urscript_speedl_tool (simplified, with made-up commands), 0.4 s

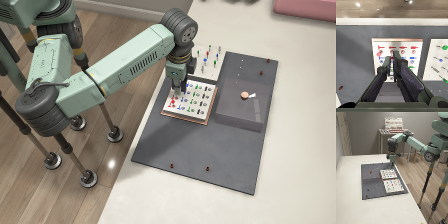R -15 763 588, -4 100 1, 31 0 95, 4. Base. Camera 1628, -5 83 55, 100 6 0

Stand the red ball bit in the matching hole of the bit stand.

speedl(in_tool([0.000, -0.001, 0.017, 0.00, 0.00, 0.00]), a=5)
rq_move(254)
set_base([0.000, 0.000, 0.000])
